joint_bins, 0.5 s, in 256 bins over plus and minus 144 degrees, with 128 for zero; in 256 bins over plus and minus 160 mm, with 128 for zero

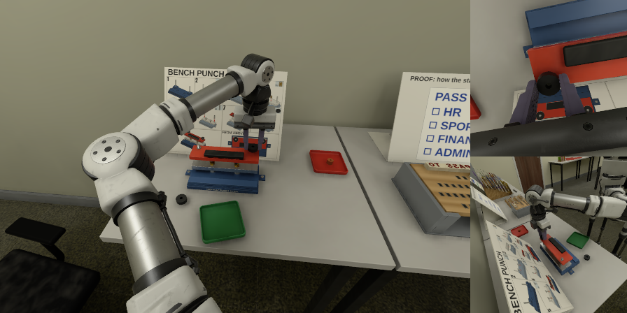R joints -45 100 79 88 80 101 133, 789 -5 113, 0 -1 -100, -3 100 -1, 30. Torso joints 494. Base. Head 5 40. Camera 255 7 515, 76 6 -64, 8 -100 0

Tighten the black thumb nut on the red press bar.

128 129 129 128 127 128 118 104 128 128 128 128 128 128
